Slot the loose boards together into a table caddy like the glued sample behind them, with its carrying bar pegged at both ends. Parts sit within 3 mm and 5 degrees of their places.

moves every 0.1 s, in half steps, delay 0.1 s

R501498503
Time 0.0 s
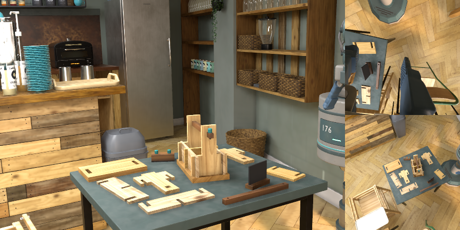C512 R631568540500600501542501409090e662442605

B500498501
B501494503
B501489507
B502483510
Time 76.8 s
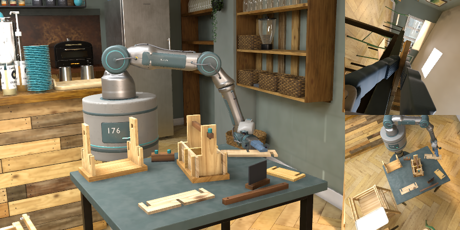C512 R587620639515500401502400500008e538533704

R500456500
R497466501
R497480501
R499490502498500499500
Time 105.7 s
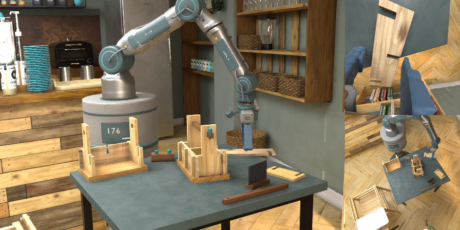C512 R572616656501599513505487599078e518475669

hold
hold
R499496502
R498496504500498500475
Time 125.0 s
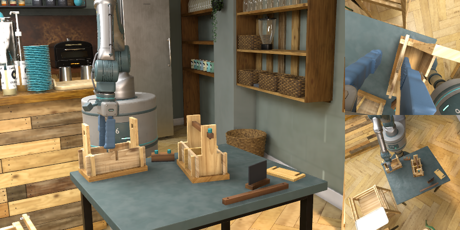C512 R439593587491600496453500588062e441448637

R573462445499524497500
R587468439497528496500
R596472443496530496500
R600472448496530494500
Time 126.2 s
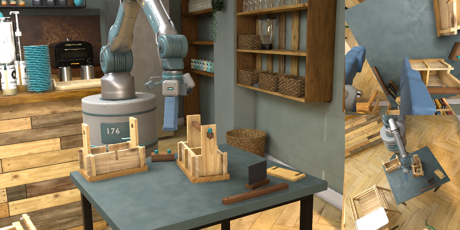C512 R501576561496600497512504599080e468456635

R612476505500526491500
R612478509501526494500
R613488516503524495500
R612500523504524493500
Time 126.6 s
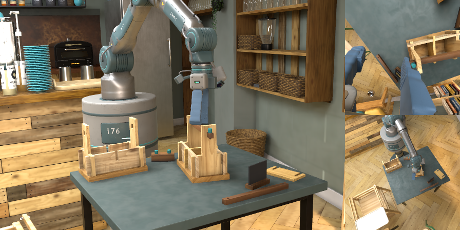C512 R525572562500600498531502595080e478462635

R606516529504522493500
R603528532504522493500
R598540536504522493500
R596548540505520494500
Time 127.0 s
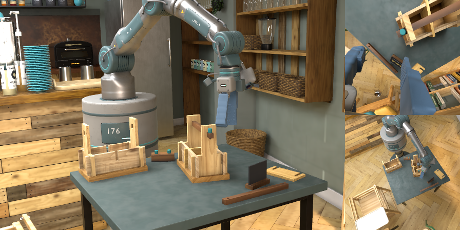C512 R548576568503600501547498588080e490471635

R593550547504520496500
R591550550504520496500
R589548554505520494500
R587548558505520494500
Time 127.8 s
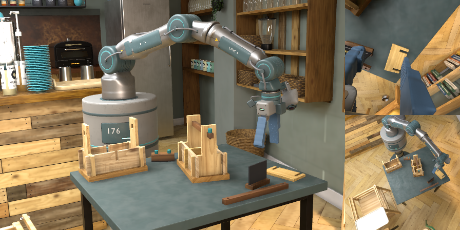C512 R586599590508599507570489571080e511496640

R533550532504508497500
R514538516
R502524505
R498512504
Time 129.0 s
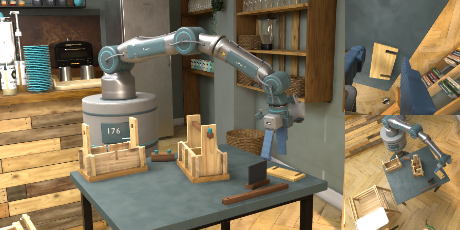C512 R593610596509599509573487567080e517507643

hold
R495496502
R496498503500502500500
hold
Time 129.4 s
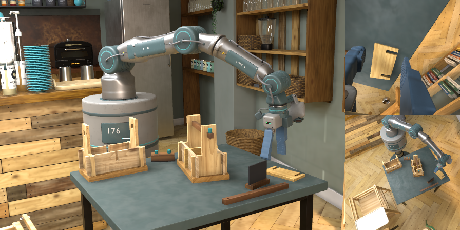C512 R593610596509599509573487567080e517507643

hold
R496506498
R494520495
R494536490
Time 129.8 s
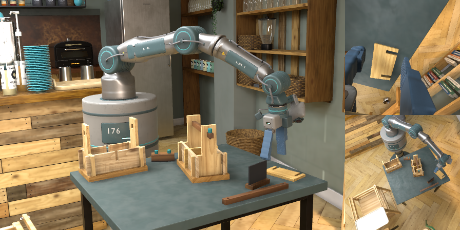C512 R593610595510599509574487566080e517507642

R494544490
R494544495498502499500
R496538498
R496524500
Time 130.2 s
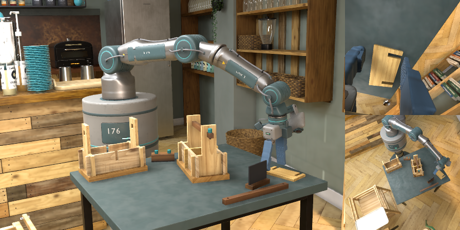C512 R592620593509599509574487566080e517515641

R496512500
hold
hold
R496500503500500500478
hold
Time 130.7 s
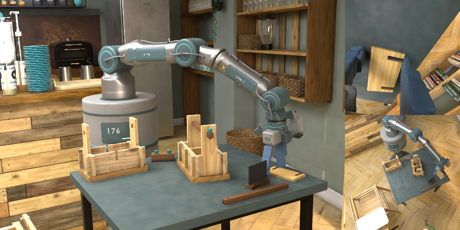C512 R592623593510599509574487566080e517518640

hold
R498500504
hold
hold
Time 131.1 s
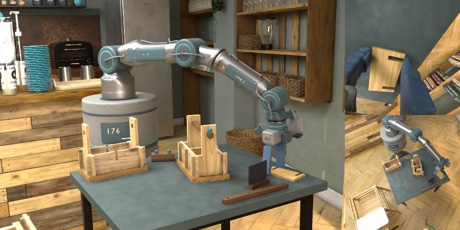C512 R591623592509599508574488566069e517519641

hold
hold
R498492504
R498480504
R496454503
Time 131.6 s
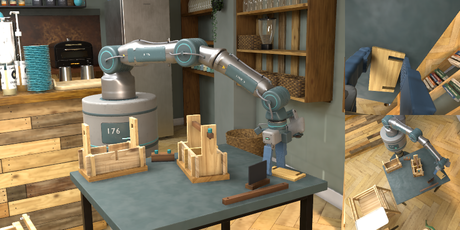C512 R592623593509599509574487566069e517518641

R495430502
R490410502503502499500
R482402500506506501500
R467404495513514502500
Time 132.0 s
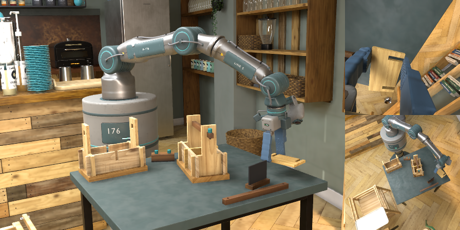C512 R591608593510599509575486565069e516507641

R453416492517520502500
R443428489521524502500
R438436489526526502500
R437440491529528501500
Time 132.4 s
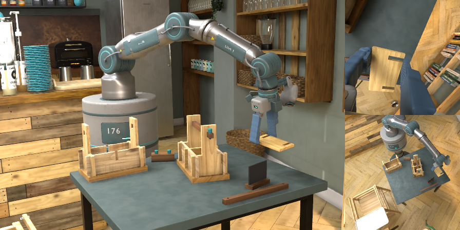C512 R581592590512597520584479550069e509494638

R438438489527530500500
R442434491526530502500
R444432492527528500500
R445434493527528500500
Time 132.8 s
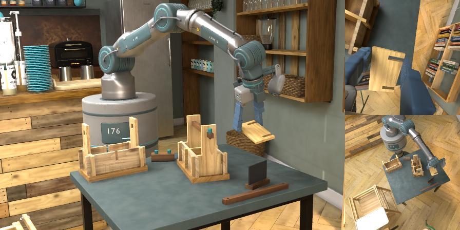C512 R569579588518592535592472526069e500486633

R446434491526528497500
R450436493526528497500
R450440493526528497500
R451444491527528496500
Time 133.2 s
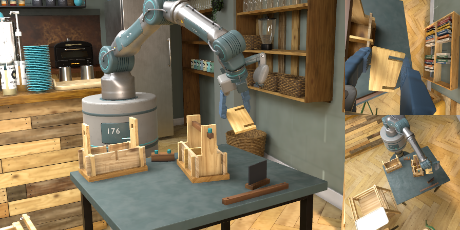C512 R559566586528584547595468501069e490479629

R452444489527528496500
R453444487527528496500
R455448486525528495500
R456456485526530493500
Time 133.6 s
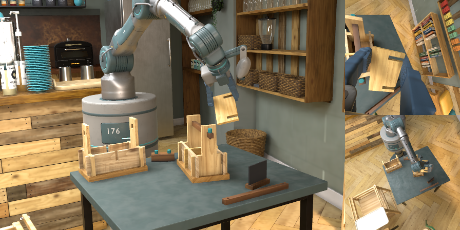C512 R549555583541573555591468474069e480474626

R454466484526530493500
R454474481525528490500
R454482479525528490500
R455492477525528490500
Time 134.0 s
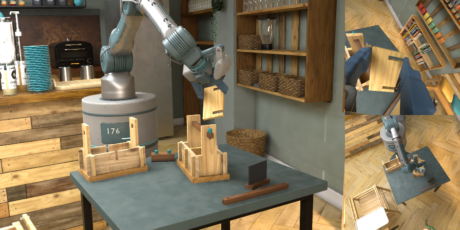C512 R540548578557560556581469450069e471471624

R456502476525528490500
R454514475523528489500
R453522474523530489500
R452534471522530488500
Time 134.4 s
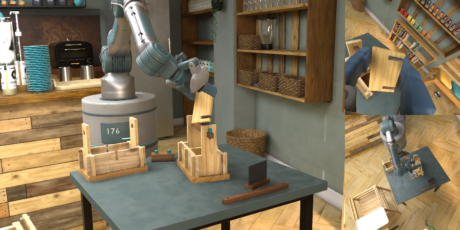C512 R531550573573545552566475429069e462472619

R450546470522528488500
R447560467521528486500
R446570466521528486500
R442574464521530486500
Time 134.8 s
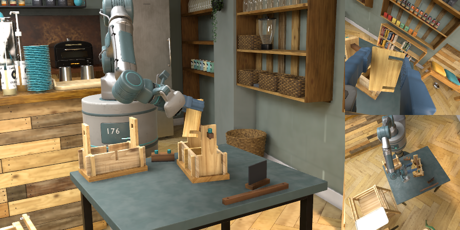C512 R521561566586530541547482414069e454479613

R440576463519530485500
R438576464520530483500
R436578463520530483500
R434578462517530484500
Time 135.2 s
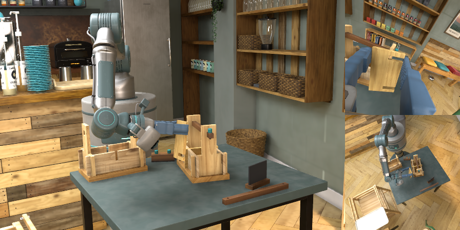C512 R508578557596514525526492404069e444494605

R433574464514528485500
R441566470513524487500
R455556477510520489500
R475540487505512494500
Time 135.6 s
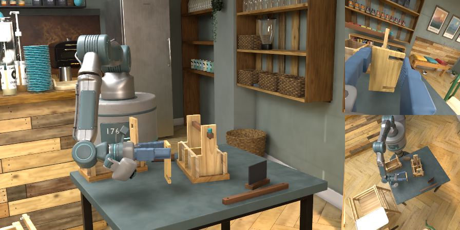C512 R495593550600502508508501400069e434512601

R490526497
R497514501500502500500
R499506502
hold
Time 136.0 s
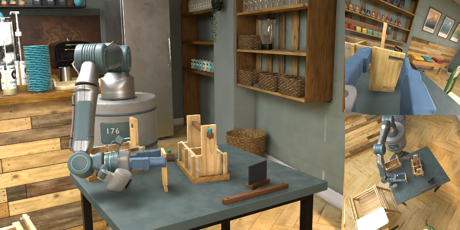C512 R493598549600499504504502400069e431520600

hold
R501506503499500502505
hold
R503504504499500502510
hold
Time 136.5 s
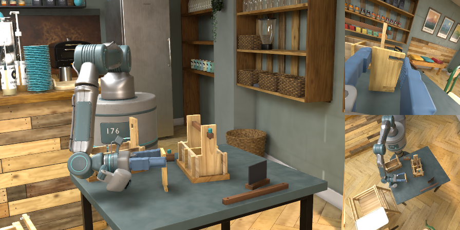C512 R492598549600499504504502400069e431520600

R501496503499500502504
hold
R500496500
R502498496
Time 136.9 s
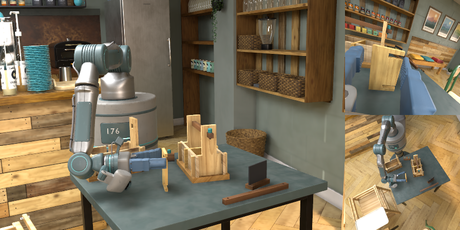C512 R493599549600500503503502400082e431520600

R497498496
R487498498
R480496499
R479498501
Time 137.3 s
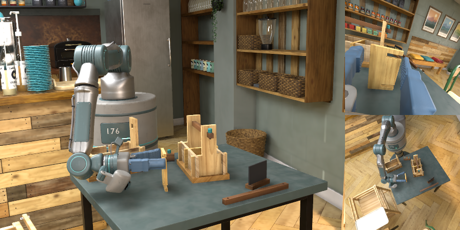C512 R492599548600500504504502400082e431521600

R477498502
R466498501
R464496500
R470498501
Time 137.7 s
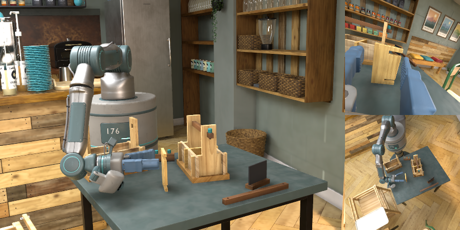C512 R486599547600500503503502400082e427521600

R484498501
hold
hold
hold
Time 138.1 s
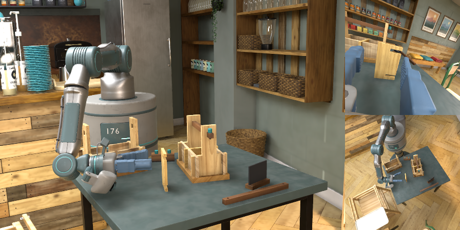C512 R482599547600500504504502400082e424522601

hold
hold
R503498504
R505498503
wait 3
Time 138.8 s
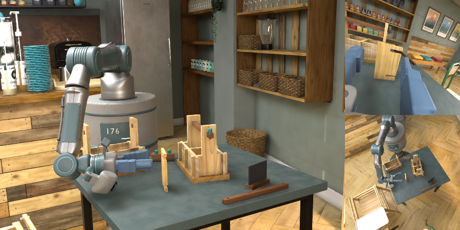C512 R482599547600500504504502400082e425522601

R503480504499500502477
R506458505500498504460
R514426512499498511460
R522408518497496519460
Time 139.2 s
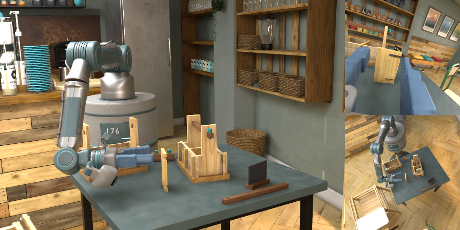C512 R483594548600502504504502400061e425517601

R532408525496494530478
R537428532495492536500
R535452538491490540500
R528470541490488542500
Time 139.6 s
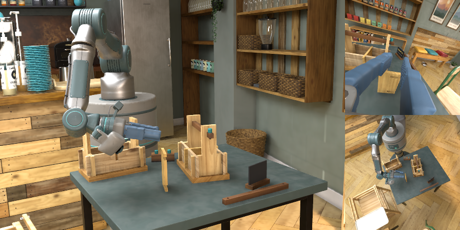C512 R490577553597523507507501400026e430490607

R520480544488486541500
R513486545487484543500
R505492543486484542500
R500496540485482539500
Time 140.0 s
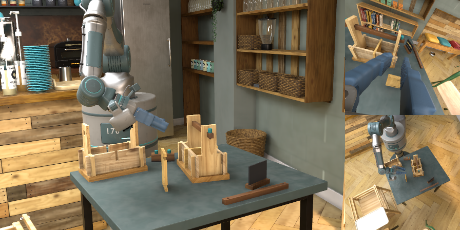C512 R494574562584552513518495402026e437471616

R494500539483482538500
R488502537481480538500
R485502535479478537500
R480504530479478537500
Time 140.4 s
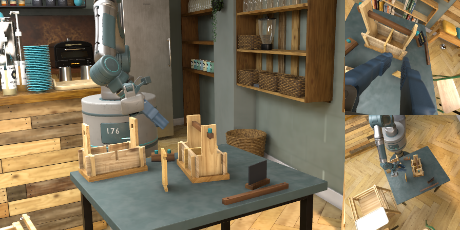C512 R492574569565574514533489406026e443459626

R478506527478478534500
R475506523478478531500
R473508518478476531500
R475508514476476530500
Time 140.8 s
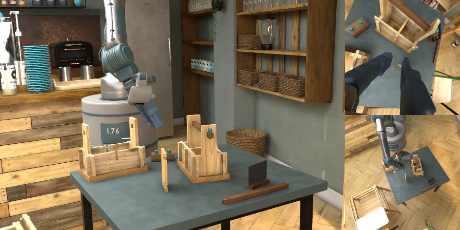C512 R487576574544589509550484415026e447451634

R477512511476476530500
R478514509474474529500
R478512504473474527500
R481508502474474525500
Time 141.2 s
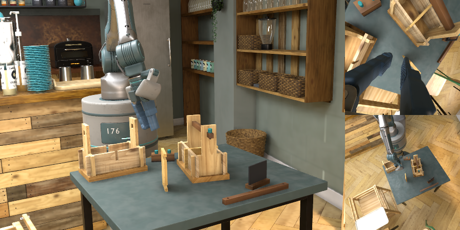C512 R482579576523597498569482430026e451447640

R489502499473472522500
R500498496471472517500
R520494492469472509500
R535492488468472502500
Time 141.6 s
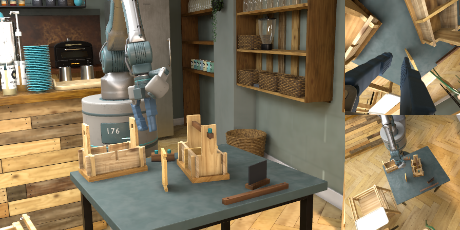C512 R481580575512598482584480449026e455444645

R545492487468472497500
R543492486468472497500
R530494488467474503500
R516496490466476510500
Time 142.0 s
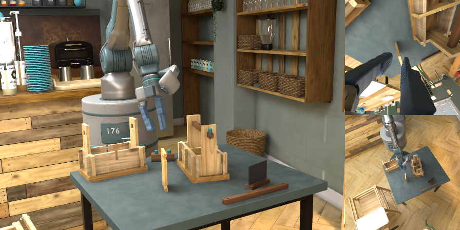C512 R490579572518591462592471473026e458443648

R502504496470478516500
R488510501473482522500
R478516504476486526500
R477518506477486529500
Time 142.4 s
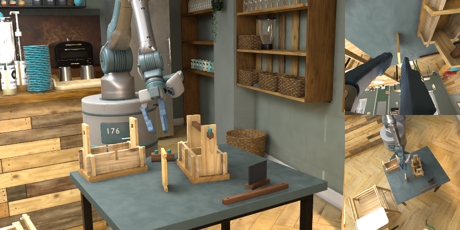C512 R490581571513583446598480493026e461444648

R487522509473482527500
R504528509472478520500
R517542506476480512500
R518566505481486506500
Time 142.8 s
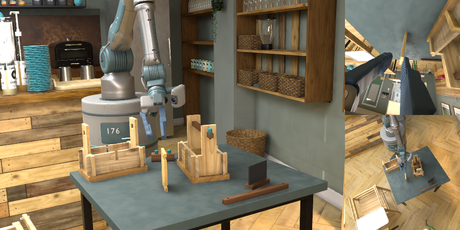C512 R489587572509574433599497510026e467448645

R513576502489492504500
R505568498496496500500
R500544496
R498520495
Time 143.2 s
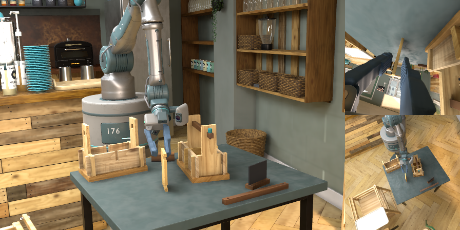C512 R492602571511570429599500515026e476462634

R499504497
hold
R497498501
hold
hold
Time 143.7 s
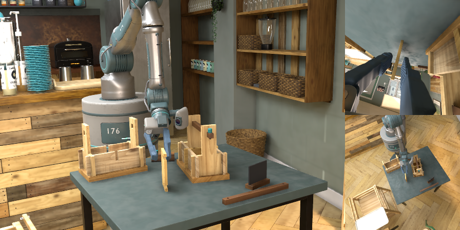C512 R492603571511569429599500515026e477465632

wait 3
R496496503
hold
hold
R497498501
hold
R498498499
R497504492
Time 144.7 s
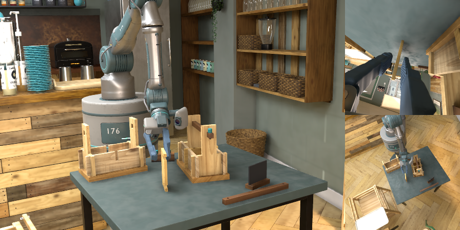C512 R491603570511569429599500515026e477465631

R497514483500498500500
R499524470
R500530464500500500496
R500530464
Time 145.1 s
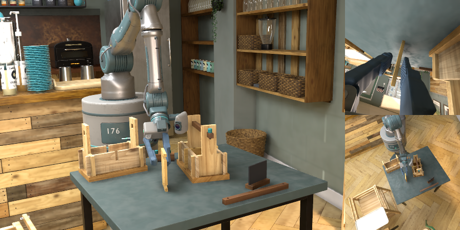C512 R491607565511570429599500516026e476468628

R498524472500500500493
R496514485
R496504494
hold
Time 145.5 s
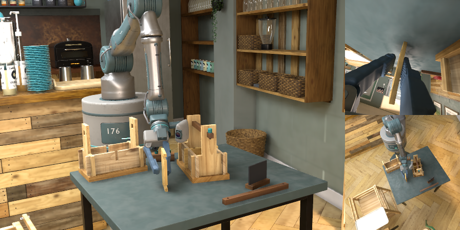C512 R491612560511570429599500515018e476474624

R497498501
R497498501500500500481
hold
R499496502
